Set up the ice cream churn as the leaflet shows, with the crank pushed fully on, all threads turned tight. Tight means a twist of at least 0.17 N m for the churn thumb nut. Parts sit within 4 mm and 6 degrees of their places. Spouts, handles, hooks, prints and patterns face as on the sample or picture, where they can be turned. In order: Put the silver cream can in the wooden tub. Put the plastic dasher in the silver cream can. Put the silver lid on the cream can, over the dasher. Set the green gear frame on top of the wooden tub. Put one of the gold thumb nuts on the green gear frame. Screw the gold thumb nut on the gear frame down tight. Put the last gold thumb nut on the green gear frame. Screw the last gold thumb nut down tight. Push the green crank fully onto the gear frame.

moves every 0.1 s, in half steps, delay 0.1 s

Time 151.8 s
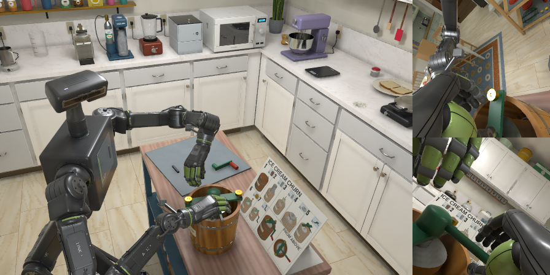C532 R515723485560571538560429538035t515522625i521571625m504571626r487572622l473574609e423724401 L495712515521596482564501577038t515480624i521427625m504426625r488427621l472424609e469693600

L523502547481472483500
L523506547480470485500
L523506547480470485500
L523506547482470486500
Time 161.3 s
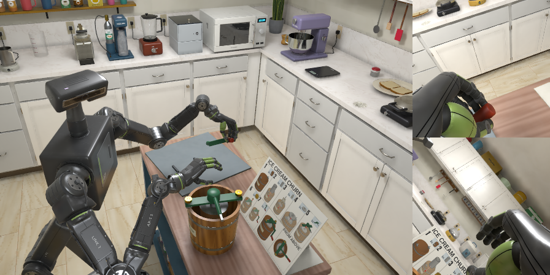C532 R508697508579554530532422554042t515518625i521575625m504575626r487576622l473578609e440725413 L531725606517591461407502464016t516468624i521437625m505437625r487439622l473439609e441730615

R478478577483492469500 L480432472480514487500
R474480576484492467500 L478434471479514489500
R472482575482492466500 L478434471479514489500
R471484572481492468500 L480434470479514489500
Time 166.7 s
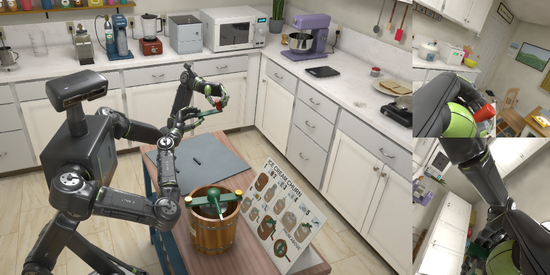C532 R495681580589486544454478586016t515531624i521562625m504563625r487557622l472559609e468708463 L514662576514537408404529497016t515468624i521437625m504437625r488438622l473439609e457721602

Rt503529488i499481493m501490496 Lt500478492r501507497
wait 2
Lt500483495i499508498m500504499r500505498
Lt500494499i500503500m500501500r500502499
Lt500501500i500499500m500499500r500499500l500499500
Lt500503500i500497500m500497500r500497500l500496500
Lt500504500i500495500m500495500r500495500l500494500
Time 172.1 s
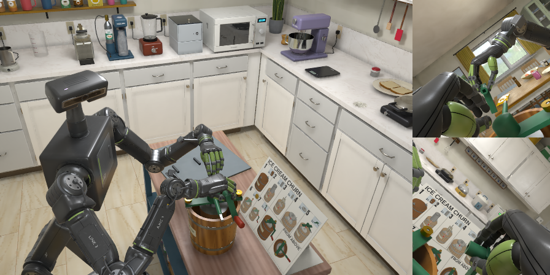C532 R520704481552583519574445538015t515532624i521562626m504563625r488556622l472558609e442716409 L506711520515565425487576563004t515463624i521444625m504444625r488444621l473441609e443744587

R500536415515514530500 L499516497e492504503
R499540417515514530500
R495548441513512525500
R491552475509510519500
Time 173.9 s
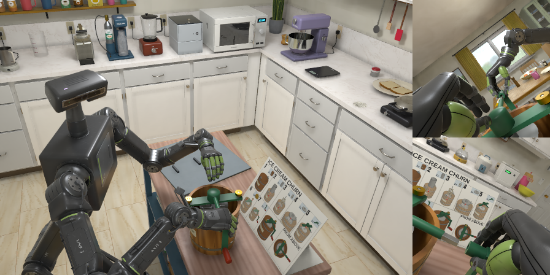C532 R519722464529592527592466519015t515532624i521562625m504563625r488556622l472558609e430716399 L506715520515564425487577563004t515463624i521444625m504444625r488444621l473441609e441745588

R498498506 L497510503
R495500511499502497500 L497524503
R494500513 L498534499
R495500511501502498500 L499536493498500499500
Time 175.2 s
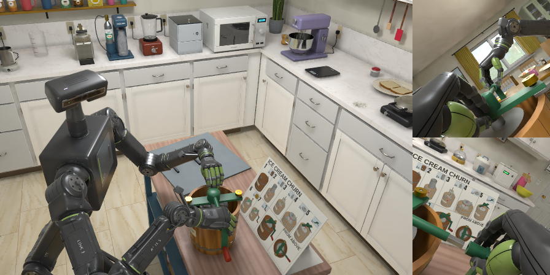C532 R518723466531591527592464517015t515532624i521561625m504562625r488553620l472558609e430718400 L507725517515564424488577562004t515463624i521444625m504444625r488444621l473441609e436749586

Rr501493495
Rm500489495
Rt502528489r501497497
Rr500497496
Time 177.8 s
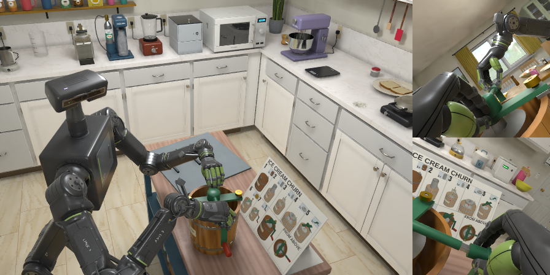C532 R517723473528592526594468512015t511532624i521560625m504563625r489541610l472558609e435719405 L507725516515563424488577562002t515463624i521446625m504446625r488444621l473441609e437748586

R489498526504502502500
R490498524504502500500 L499502487i501491502
R490498522503502499500 L497502486i501491503m499489504
Rr501499498 Li500490503
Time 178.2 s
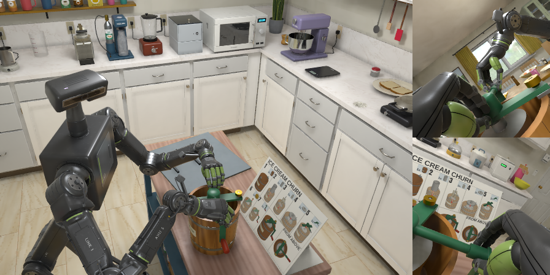C532 R516723476529592526594468508015t510532624i521560625m504563625r489541610l472558609e437721407 L507725516515563424487577562002t515463624i521446624m504446625r488444621l473441609e437748586

R492498518i499485494r501499496 Lm499488504
Li501488503m499487505
Rr500497496
Li501487503m499486505
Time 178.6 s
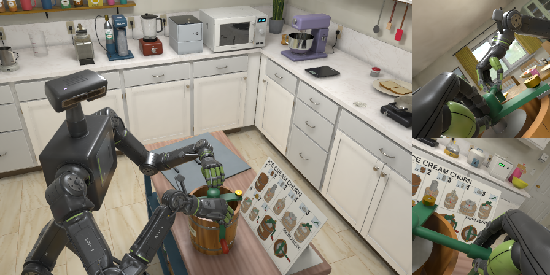C532 R516723476529592526594468507015t510532624i521560625m504563625r489540607l472558609e437721408 L507725516516563424487577562001t515463624i521446624m504446624r488444621l473441609e437748586

R493498510501498503500r501497499 L498500490
R495498507 L498500495500500500500i501487504m499485505
R497498503499500502500r500501502 L496498498i501487504
R498498499499500502500r499503504 L498496499
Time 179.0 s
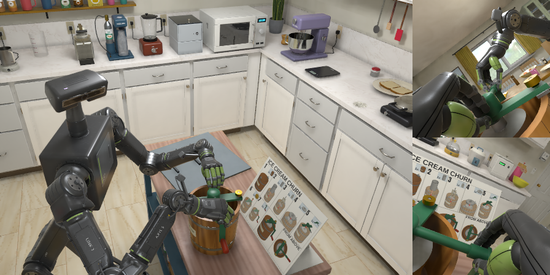C532 R516723476528592526595469507015t510532624i521560625m504563625r490538606l472558609e437721408 L507725516516564424487577562004t515463624i521444625m504444625r488444621l473441609e436748586

R498498499499500502500r499505505 L497494497
Rr500506505 Lm500492503
Li500492501
Rr500501499 Li500493501m500494503
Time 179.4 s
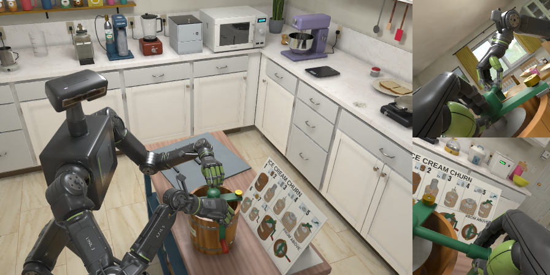C532 R516723476527593525595470507015t511531624i521560625m504563625r489543611l472558609e438721408 L507725517516564424487577562008t515463624i521441627m504439627r488444621l473441609e436748587

Rt504522493i499489496m500491497r500498498 L498494495t500506500i500487501m500489502r500494500l500494500
Rt501507498i500496499m500497499r500499499 L495486507t500518500i500474499m500479501r500484500l498484500
Rt500499500i500501500m500501500r500501501l500501500 L491474520i500472498m500477500r500486500l498484500
Rt500497500i500503500m500503500r500504502l500504500 L489460535i500475497m501477498r500489500l500488500
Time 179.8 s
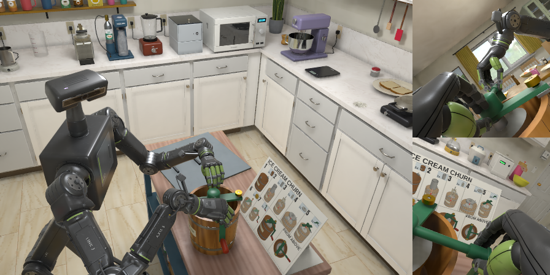C532 R516723476527593525595470507016t510531624i520560625m504563625r489543611l472558609e438721408 L507724518516564424487577562020t515468625i521434626m504433627r488438622l472435610e436748588

R498498499t500495500i500505500m500505500r500506502l500506500 L488448549i500498499m500494498r500494500
Rt502486500i500515500m500513500r499521507l500517500 L485438559i500510501m500506499
R498496499t503488500i500513500m500511500r499520507l500516500 L487436560i500513501m500511499
R494486498t504493500i500509500m500506500r499516506 L489450545498500499500i500509500m500509499
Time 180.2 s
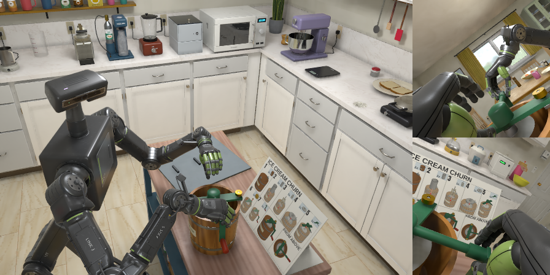C532 R516723476527593525595470507028t511525624i521567625m504569625r489551614l472565610e438721408 L505714528516564424487577562049t515481624i521417625m504417626r488426622l472423610e438745594

R490474493i500502500r499514504 L492466529i500504500
R487462490 L494484513
R487454486
R484446478r500503500 L498498499
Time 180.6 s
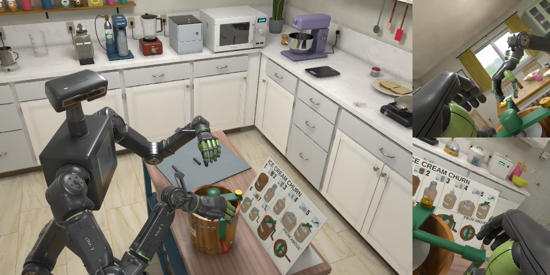C532 R515718474527593525595470507043t514518624i521576625m504576625r488573621l472577609e438719407 L503706535516563424487578562040t515481624i521425625m504425625r488425622l472423610e439742599

R482440471
R483438469
R485442470
R489456476
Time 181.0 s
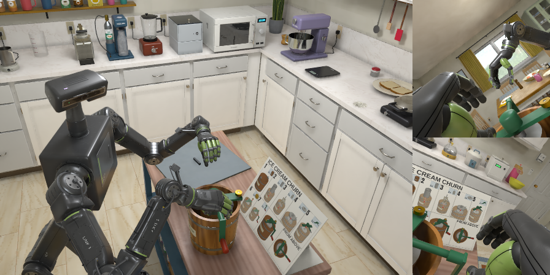C532 R512706469527593525595470507043t515518624i521576625m504575625r488575621l472577609e438712403 L503706535516563424487578562040t515481624i521426625m504425625r488425622l472423610e439742599

R493472486 L499498502
R496486494
hold
hold
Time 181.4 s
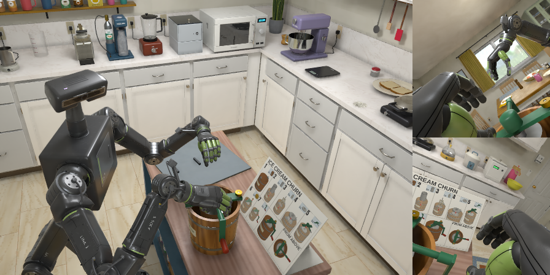C532 R511700465527593525595470507043t515518624i521576625m504575625r488575621l472577609e438709401 L504706535516563424487578562040t515481624i521426625m504425625r488425622l472423610e440742599

hold
hold
hold
R497500501
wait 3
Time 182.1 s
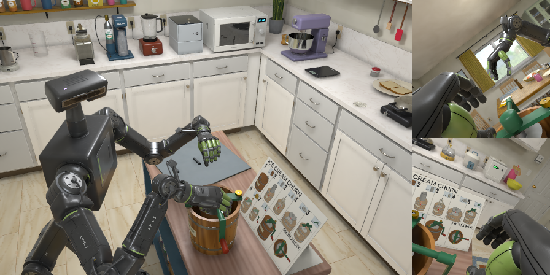C532 R511700465527593525595470507043t515518624i521576625m504575625r488575621l472577609e438709401 L504706535516563424487578562040t515481624i521426625m504425625r488425622l472423610e440742599

hold
hold
hold
hold
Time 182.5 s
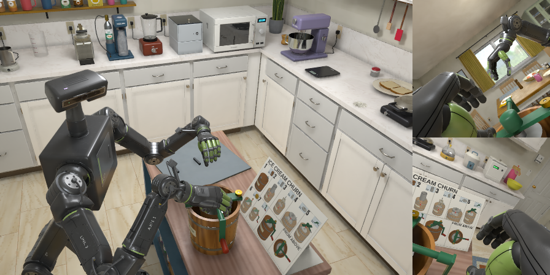C532 R511700465527593525595470507043t515518624i521576625m504575625r488575621l472577609e438709401 L504706535516563424487578562040t515481624i521426625m504425625r488425622l472423610e440742599

hold
hold
hold
hold
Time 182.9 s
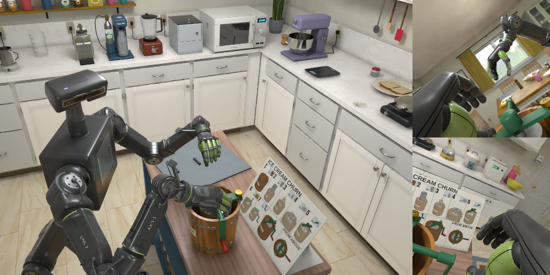C532 R511700465527593525595470507043t515518624i521576625m504575625r488575621l472577609e438709401 L504706535516563424487578562040t515481624i521426625m504425625r488425622l472423610e440742599

done
